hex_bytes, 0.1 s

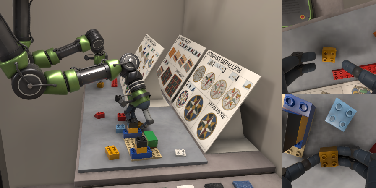R 6 479 943, 0 100 0, -64 0 77, 27, tips 0 -22 129, 12 22 131, -12 22 131. L -202 443 1417, 0 100 0, 20 0 98, 47, tips 0 33 129, 12 -32 131, -12 -31 131. Base. Camera 495, 1 34 94, 100 -3 0

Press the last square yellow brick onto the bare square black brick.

7FF7FD7CB800800800EB88008247E28007E07EB8007E47EE800800800800800800A11800800800800800800800800800800800800
